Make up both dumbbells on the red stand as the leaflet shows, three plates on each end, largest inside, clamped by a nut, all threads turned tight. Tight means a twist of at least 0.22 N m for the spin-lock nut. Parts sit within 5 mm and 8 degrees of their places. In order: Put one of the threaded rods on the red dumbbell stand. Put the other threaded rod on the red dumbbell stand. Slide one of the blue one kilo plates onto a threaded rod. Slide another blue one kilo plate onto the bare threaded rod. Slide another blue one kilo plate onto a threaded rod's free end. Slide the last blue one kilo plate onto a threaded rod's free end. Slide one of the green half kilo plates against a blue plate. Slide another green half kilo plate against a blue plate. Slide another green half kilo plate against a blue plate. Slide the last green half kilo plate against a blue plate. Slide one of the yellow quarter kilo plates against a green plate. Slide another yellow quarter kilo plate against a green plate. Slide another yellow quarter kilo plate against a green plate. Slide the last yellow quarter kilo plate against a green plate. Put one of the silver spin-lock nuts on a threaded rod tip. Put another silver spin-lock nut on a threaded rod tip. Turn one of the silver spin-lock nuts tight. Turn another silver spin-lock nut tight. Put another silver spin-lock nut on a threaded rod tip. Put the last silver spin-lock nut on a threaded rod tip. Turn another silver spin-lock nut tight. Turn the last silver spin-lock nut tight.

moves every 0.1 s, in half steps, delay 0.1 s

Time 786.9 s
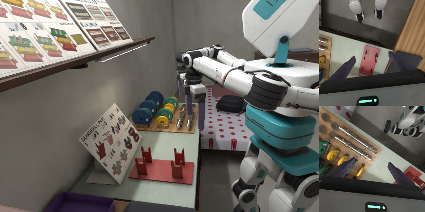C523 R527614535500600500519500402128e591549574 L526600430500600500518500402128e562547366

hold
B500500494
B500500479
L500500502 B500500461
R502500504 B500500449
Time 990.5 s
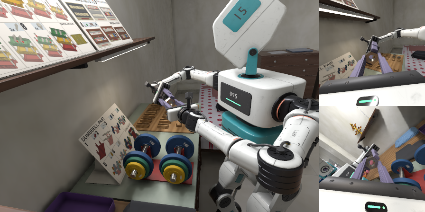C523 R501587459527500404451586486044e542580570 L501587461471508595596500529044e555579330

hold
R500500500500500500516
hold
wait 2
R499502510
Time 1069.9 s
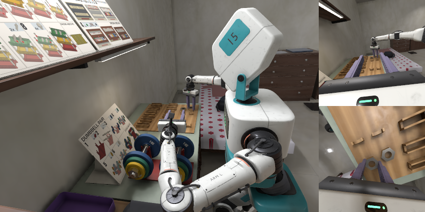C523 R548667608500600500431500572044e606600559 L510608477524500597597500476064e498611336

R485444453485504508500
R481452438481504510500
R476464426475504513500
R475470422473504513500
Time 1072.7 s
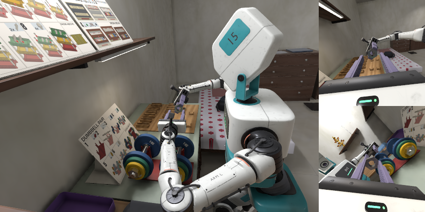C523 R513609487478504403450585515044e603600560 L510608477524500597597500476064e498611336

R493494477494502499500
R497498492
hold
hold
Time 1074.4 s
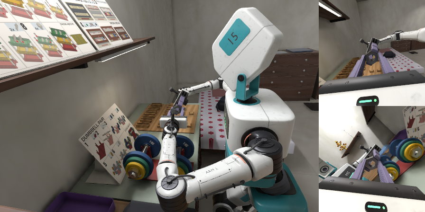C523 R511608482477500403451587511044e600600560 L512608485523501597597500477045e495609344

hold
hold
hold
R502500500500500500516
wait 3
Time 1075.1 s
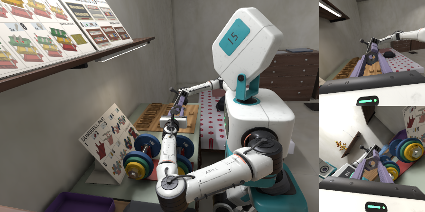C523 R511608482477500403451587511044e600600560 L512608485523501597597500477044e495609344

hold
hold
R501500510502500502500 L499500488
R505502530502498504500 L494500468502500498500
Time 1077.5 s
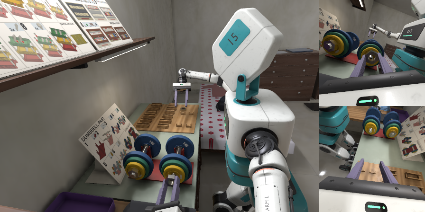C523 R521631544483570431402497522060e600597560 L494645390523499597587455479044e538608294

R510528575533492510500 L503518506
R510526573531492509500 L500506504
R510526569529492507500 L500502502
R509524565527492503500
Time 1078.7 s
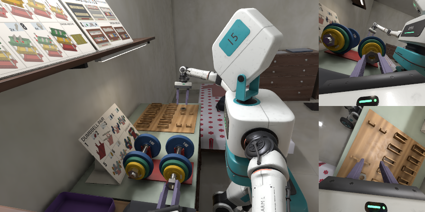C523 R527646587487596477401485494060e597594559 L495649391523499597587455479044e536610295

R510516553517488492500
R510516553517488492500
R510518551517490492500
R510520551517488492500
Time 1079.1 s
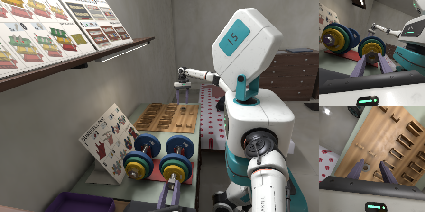C523 R530650599494599489402492483060e592594559 L495649391523499597587455479044e536610295

R510522549515488494500
R507524544511490495500
R506522532509492495500
R502516520508494497500
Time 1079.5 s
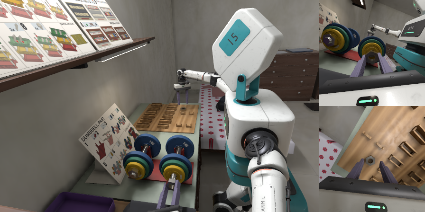C523 R532655608498600497403498476060e587594559 L495649391523499597587455479044e536610295

R503508510
R500504504
hold
hold
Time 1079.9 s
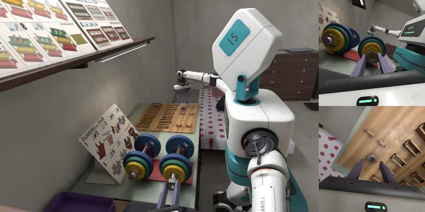C523 R532657611500600500404500473060e586595558 L495649391523499597587455479044e536610295

hold
R502514500
R502532500500498500500
R500548500
R500554500
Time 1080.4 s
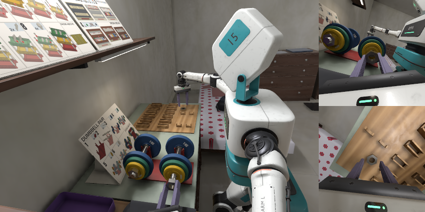C523 R532660611500600500404500472060e586596559 L495649391523499597587455479044e536610295

R500542500
R500526500500500500500
R500512500
hold
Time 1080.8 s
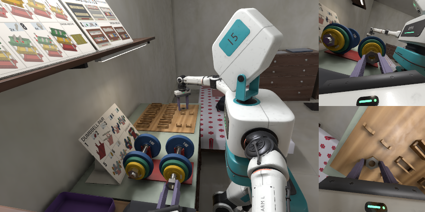C523 R532670611500600500404500472060e586599559 L495649391523499597587455479044e536610295

R500500500
R500500500500500500470
hold
hold
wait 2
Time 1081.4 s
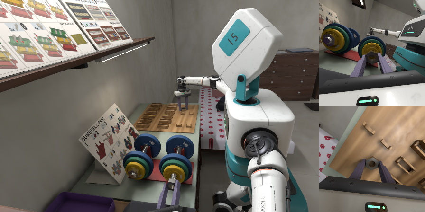C523 R532670611500600500404500472045e586599559 L495649391523499597587455479044e536610295

hold
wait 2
R499478494498500500500
R498458482494500501500
R493452453484500504500
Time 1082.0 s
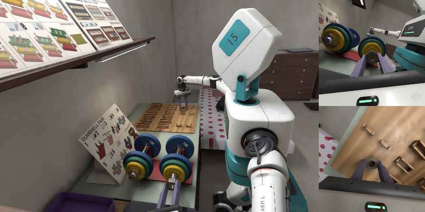C523 R532669610500600500404500472044e586598559 L495649391523500597587455479044e536611295

R489456423474500505500
R487464399468502506500
R485472383463502508500
R484482379461500508500
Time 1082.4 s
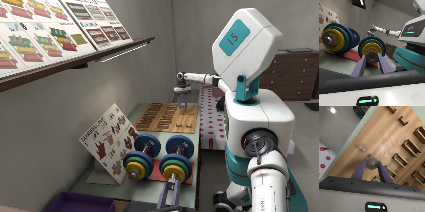C523 R529658592496598480404491474044e591597559 L495649391523499597587455479044e536610295

R484488379461500508500
R484490377459500509500e526506499
R484492379459500509500e524504499
R482492379461502508500
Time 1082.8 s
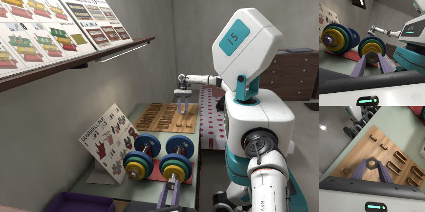C523 R526656565490588453405477478044e598598560 L495649391523499597587455479044e536610295

R482490379461502508500
R485488381459502509500
R485490383459500509500
R483490383461500508500
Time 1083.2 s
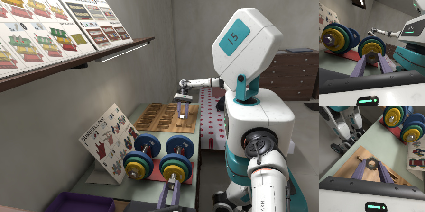C523 R523654539484570430407467488044e603600560 L495649391523499597587455479044e536610295

R483488383461502508500
R485486383461502508500
R485486385461502508500
R483488385461502508500
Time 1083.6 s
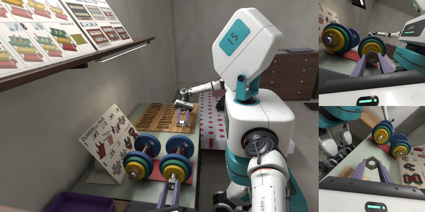C523 R520652516481549415409460497044e604602559 L495649391523499597587455479044e536610295

R483488387461502508500e478510502
R485486387461502508500e468512502
R486486389463502508500
R484492397468500506500
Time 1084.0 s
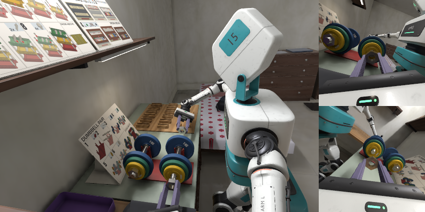C523 R516648488478517404412455512044e600605560 L495649391523500597587455479044e536610295

R486496409474500505500
R491498439482502504500
R494500468
R499500488498500500500
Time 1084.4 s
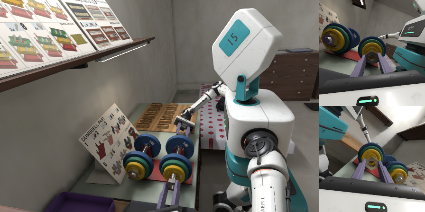C523 R514647472477500403413455520044e591610559 L495649391523499597587455479044e536611295

hold
hold
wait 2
R498502496 L503498508
R497504490 L504496514498498500500
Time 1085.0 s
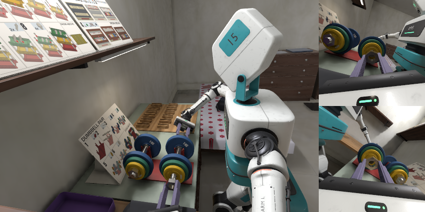C523 R513647471477500403413455520044e591611559 L495649391523499597587455479044e536611295

R497504488 L504498516
R498502486 L504498516500500500500
R496502486500502500500
R497502488497502494500 L501500508501500506500
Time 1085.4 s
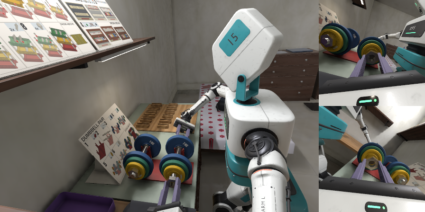C523 R513648468477500403413455520044e589612558 L495648394522500597587455480044e536610295

R497502492490502467500 L501502508508500533500
R497502492483502436500e488490499 L501502508515500567500
R497502492478502410500 L501500508520500590500
R497502492475502398500 L501500508523500600500
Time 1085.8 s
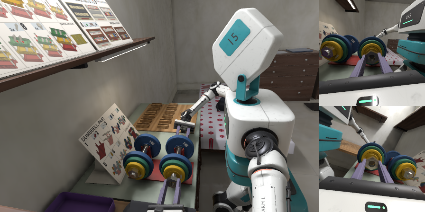C523 R513648468477500403405479522044e588610558 L495648394522500597595479478044e536611295

R497502492475502404500 L503500508521500594500
R497502494479502420500 L503500508517500581500
R498502500489502453500 L500502500512500549500
R501502508496502482500 L499502494
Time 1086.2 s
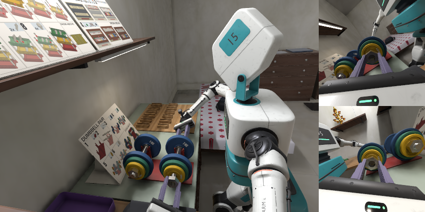C523 R513648468477500403416551520044e587609558 L495648394522499597584551481044e537612295

L499500492
hold
hold
R501502506500502500513 L500500496498500502513
R498500502501502506500 L500498498498500496500
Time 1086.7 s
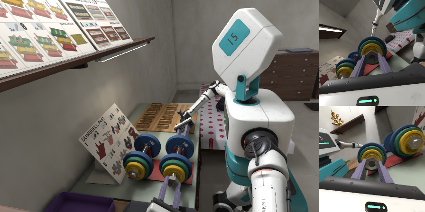C523 R513648468477500403418554519044e587608558 L495648394522500597582554481044e537612295

R498500502508502533500e500500500 L500498500492500467500
R500500502515502565500 L500498500485500433500
R500500500522500588500 L500500498478500412500
R500500500523500600500 L500500498475500402500e496490500
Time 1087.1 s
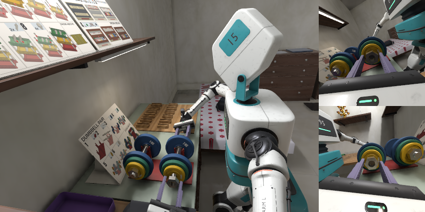C523 R513648468476500403405522523057e587609558 L495648394523500597595522478057e537612295

R500500500523500594500 L500502500477500406500
R500500498519500578500 L500502504481500420500
R496500484511500547500 L504502516489500453500
R493500473e484502498 L507500527496500484500
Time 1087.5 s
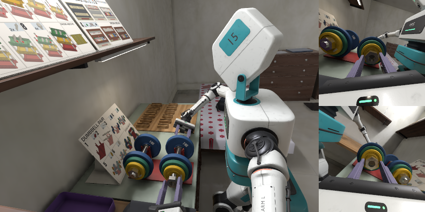C523 R512648467477500403412457521057e589612558 L496648395523500597588457479057e536610295

R495500472 L507500527
R496500482500500500478 L504500518500500500478
R497500490 L503500510
R499500494499500494500 L503500506501498506500
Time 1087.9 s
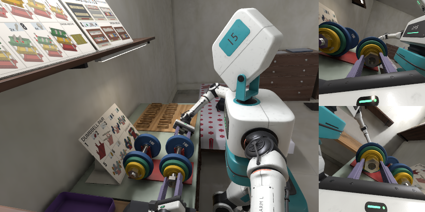C523 R511648463477500403414454521057e586612558 L497648399523500597587454480057e535611296

R500500498492500465500 L500500502508500535500
R500500498485500433500 L500500500515500567500
R500500498478500412500e492486501 L500500500522500588500
R500500498475500400500 L500500500523500600500
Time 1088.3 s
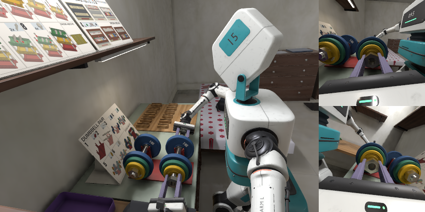C523 R511648462477500403403488523044e585612558 L497648400522500597597488478045e535612296

R498500498477500406500 L500500500523500594500
R498500498481500422513e492486501 L500500500519502580512
R498500502489500453500 L500500496511502547500
R500500504497500490500 L499500494503500510500
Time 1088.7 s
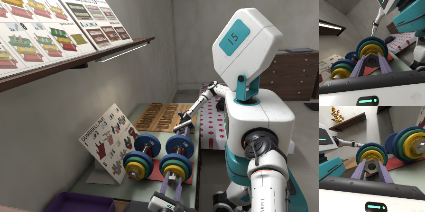C523 R511648462477500403417552520045e583609558 L497648401522500597583552481046e536613296

R500500502508500537500 L498500496492500463500
R500500502519502576500 L500500500481502424500e492494503
R500500502523502596500 L500500500477502404500
R502500500526500604500e506512499 L500498500476500396500
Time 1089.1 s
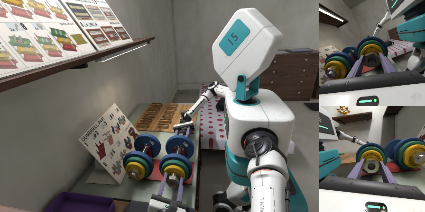C523 R511648462476500403404517524057e584610558 L497648400523500597596517477057e536612296

R500500500525500600500 L500500500477498398500
R500498500522500588478 L500500500478500412478
R500500498512500553500 L502500502486500447500
R498502498503500512500 L500500504497500488500
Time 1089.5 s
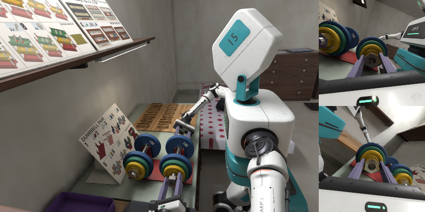C523 R511648462476500403417449520057e586613558 L497648400523500597583449481057e535612296

R498500498492500463500 L500500502510500537500
R500500498481500424500e492486501 L500500500519500576500
R500500498475500404500 L500500500523500596500
R500500498475500398500 L500500500523500602500e498496500
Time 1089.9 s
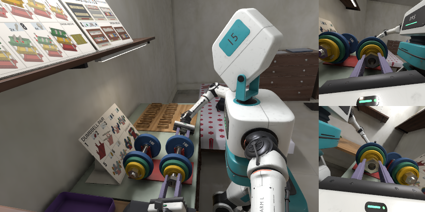C523 R511648462477500403406473523045e585612558 L497648400523500597594474478044e535612296

R500500498475500400500 L500500500523500600500
R498500498478500410512e486482500 L500500500522500590513
R500500500486500445500 L500500498512500555500
R500500504497500488500 L498500496503500512500
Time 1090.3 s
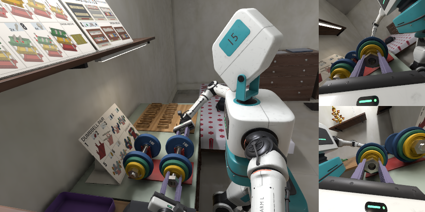C523 R511648462477500403417552520045e583609558 L497648400522500597583552481044e535612296

R500500504508500537500 L497500494492500463500
R500500504519500576500 L500500498481500424500
R500500500523500598500 L500500500477500404500
R500500500526500604500e508514499 L502500500476500396500
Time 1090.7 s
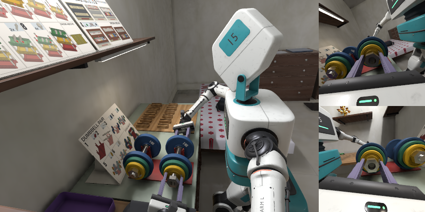C523 R511648462477500403404517523057e584610558 L497648400522500597596517478057e535612296

R500500500525502600500 L500502500477500398500
R500498500522500588478 L500500500478500412478
R500500498512500553500 L500500502486500447500
R498500498501500512500 L500500504497500488500
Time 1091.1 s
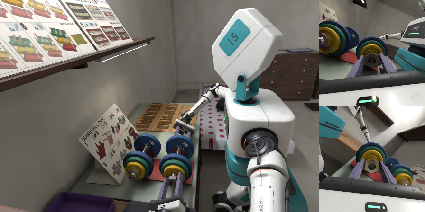C523 R511648462477500403417448520057e586613558 L497648400523500597584448481057e535611296

R500500498492500463500e494490501 L500500502510500537500
R500500498481500424500 L500498502519500576500
R500498498475500404500 L500498502523500596500
R500498498475500398500e486484500 L500500502526500604500
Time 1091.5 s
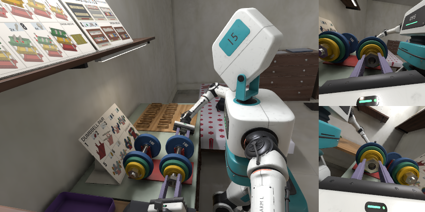C523 R511648462477500403406473523045e585612558 L497648400523500597594473478044e535611296

R500498498475500400500 L500498504525500602500
R498498500476500410512 L500498502522502590513
R498498502486500445500 L500500500512502553500
R498498504497500488500 L500500498503500512500
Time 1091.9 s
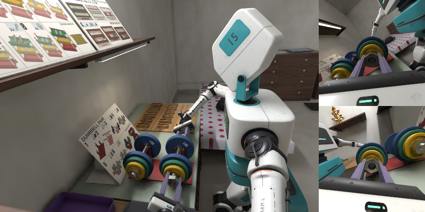C523 R511648462477500403417552520045e583609558 L497648400522500597583552481044e536613296

R498498504508500537500 L500500496492500463500
R500500504517502579500e508508501 L500500498481500424500e496490500
R502502502523500598500 L500500500477500404500
R500500500525500602500 L500500500476500396500
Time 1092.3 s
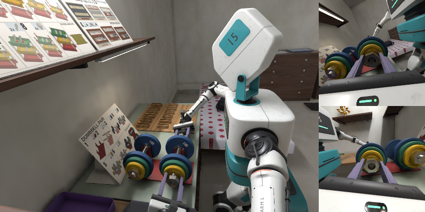C523 R511648462476500403404517523057e584609558 L497648400522500597596517478057e536612296

R500500500525500600500 L500502500477500398500
R500502500522500590478e506510499 L500500500478500412478
R500500500512500555500 L500500502488500447500
R500500498501500512500 L500500502497500488500
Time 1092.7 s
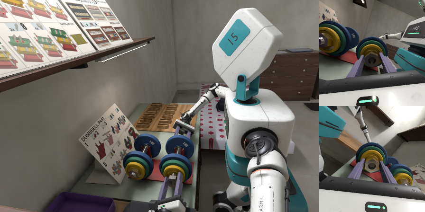C523 R511648462476500403417448520057e586613558 L497648400523500597584449481057e535611296

R500500496492500463500 L502500502508500537500
R500500498481500424500 L500500502519500576500
R500500498477500404500e490484501 L500500502523500596500
R500500498474500396500 L500500502524500604500
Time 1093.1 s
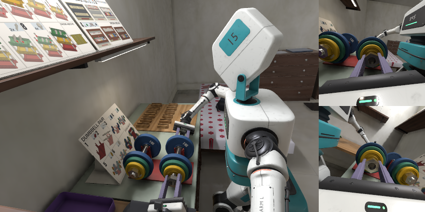C523 R511648462476500403406473523045e585612558 L497648400523500597594473478044e535612296

R500498498475500400500 L500500502523500602500
R498498498478500410500e488486499 L500500502520500590500
R498498500486500445500 L500500502512500553500e498496500
R498498500494500483500 L500500502504500518500
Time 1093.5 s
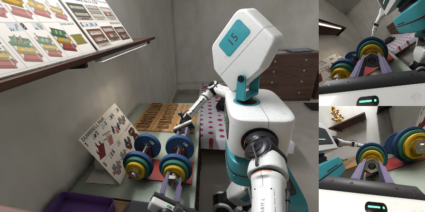C523 R511648462477501403417552520044e583609558 L497648400522500597584552481044e536613296

hold
hold
R498500502498500500513 L500500500500500500513
R500500504501500508500 L500500498497500494500
R500500504509500541500 L500500496490500461500
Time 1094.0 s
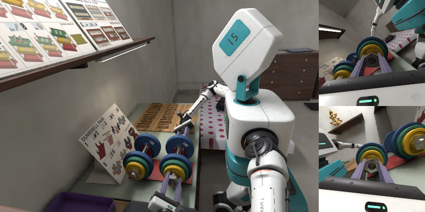C523 R511648462477500403419555520044e583608558 L497648400522500597582554481044e536612296

R500500504517500577500 L500500496481500424500
R500500502523500596500e508516499 L500500498477500402500
R500500502526500604500 L500500500476500396500
R500500500523500600500 L498500500477500400500
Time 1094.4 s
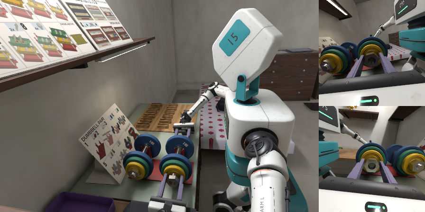C523 R511648462477500403403497523057e585610558 L497648400523500597597496477057e536612296

R500500500522500588478e506510499 L500500500478500412478
R500500498514500555500 L500500502486500447500
R500500498503500512500 L500500502497500488500
R500500498490500463500 L502500502510500537500
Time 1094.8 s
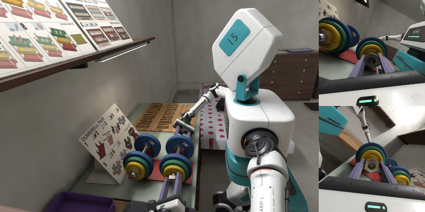C523 R511648462477500403418446520057e586613558 L497648400523500597582446481044e535611296

R500500498481500424500 L502500502519500576500
R500500498475500404500e490484501 L502500502523500596500
R500500498475500398500 L502500502526500604500
R500500498475500400500 L500500502525500602500
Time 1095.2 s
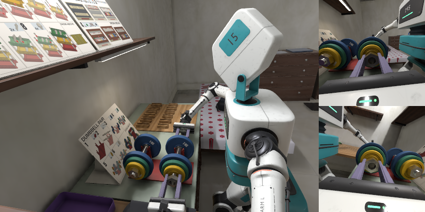C523 R511648462477500403403503523045e585611558 L497648400522500597597503478044e536612296

R500500498476500410513e488486499 L500500502522502588513e494500503
R500500502486500445500 L500500500512502553500
R500500504497500488500 L500500498503500512500
R500500504508500537500 L500500496492500463500
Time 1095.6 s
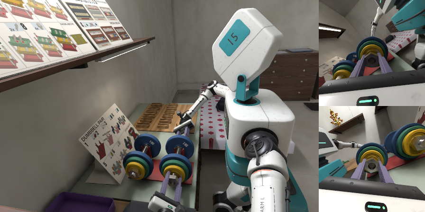C523 R511648462477500403418554520044e583608558 L497648400522500598582554481048e536612296

R500500504519500576500 L500500498481502424500
R500500502523500598500 L500500500477502404500
R500500500524500604500e510512501 L500500500477500398500
R500500500523500600500 L500500500477500400500
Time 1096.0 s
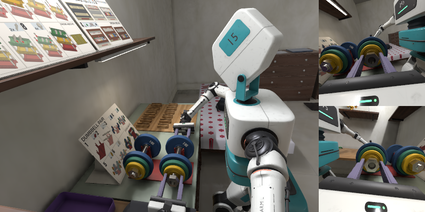C523 R511648462477500403403497523058e585611558 L497648400523500597597497477057e535612296

R500500498522500588477 L500500500478500410477
R500500498514500553500 L500500502486500445500
R500500498503500512500 L500500502497500488500
R498500498490500463500 L500500502510500537500
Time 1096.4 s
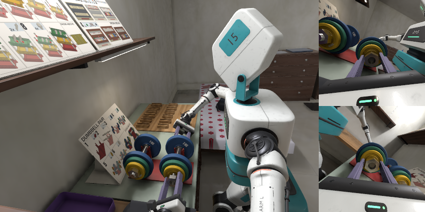C523 R511648462477500403418446520058e586613558 L497648400523500597582446481057e535611296

R500500498481500424500e490484501 L500500502519500576500
R500500498477500404500 L502500502523500596500
R500500498475500398500 L500502502526500604500
R500500498475500400500e488486499 L500502502523500602500
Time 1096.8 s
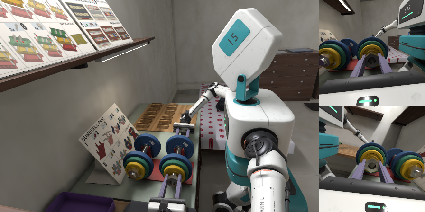C523 R511648462477500403403503523045e584611558 L497648400523500597597503477044e535612296

R498500498478500410513 L500502502520500588513
R498500502486500445500 L500502498512500553500
R500500504495502489500 L498500496503500512500
R500500504508502537500 L498500496492500463500
